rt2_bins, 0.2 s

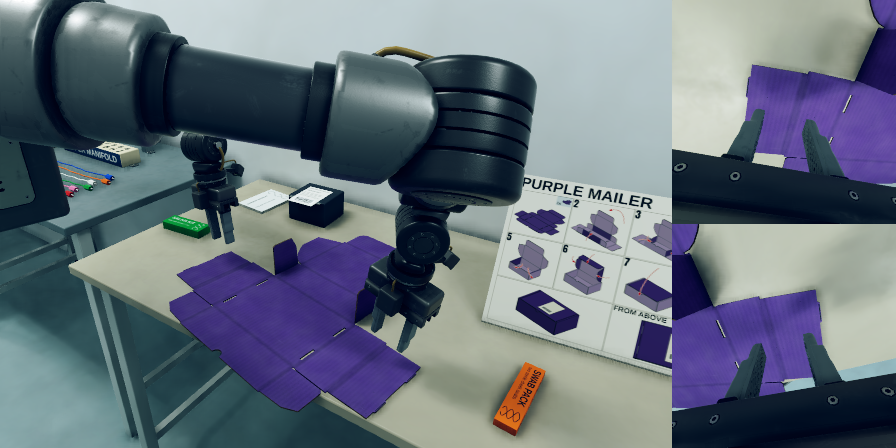R 501 -353 79, 0 17 -99, 7 -98 -17, 44. L 468 122 79, 1 -17 -99, 6 -98 17, 44. Base. Camera 39 -705 567, 61 65 -45, 73 -68 2

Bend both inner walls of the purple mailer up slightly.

0 115 107 103 119 128 128 154 112 147 103 136 129 128 153 128 128 128
